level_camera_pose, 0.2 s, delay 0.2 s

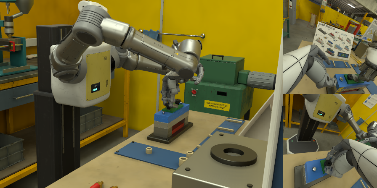R 118 352 1280, -1 100 0, -30 0 96, 17, tips 16 35 134, 26 68 135, 7 68 135, -11 46 60. L 215 304 1466, -35 58 -74, -91 0 42, 30, tips 13 -18 134, 16 -83 135, 7 -47 80, -11 -43 71. Base. Camera 484, 1 24 97, 100 -3 0
R529588570499600500470500596017t500500500i500500500m500500500r500500500 L554576616465558426409500542030t500500500i500500500m500500500r500500500 B500500500

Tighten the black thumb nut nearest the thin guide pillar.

R529588570500600500559500581002t500518494i498491497m499491497 Lt500501500m500499500
